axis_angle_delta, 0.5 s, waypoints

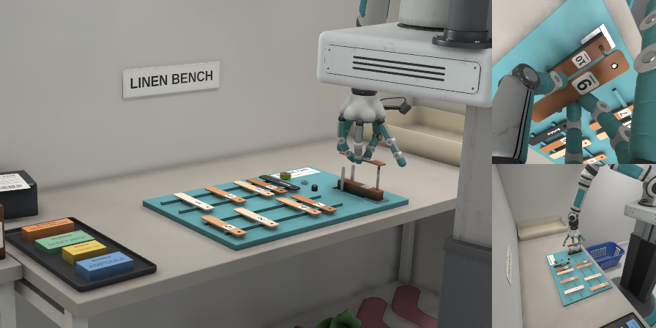R 401 -364 109, 0 0 -100, 22 97 1, 18, tips 0 -25 146, 100 -33 140, 8 10 146, -8 10 146, -89 -29 145. Camera -512 1264 596, 59 -77 -27, -79 -61 3

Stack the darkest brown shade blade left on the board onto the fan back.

position: 0.1 0.0 -1.4; rotation: -0.11 0.66 -0.74 0.3; gripper: 0.3; thumb: 0.0 1.1 -0.4; index: 0.0 0.0 0.0; middle: -0.1 -0.9 -0.4; ring: 0.1 -0.8 -0.4; little: 0.0 0.0 0.0
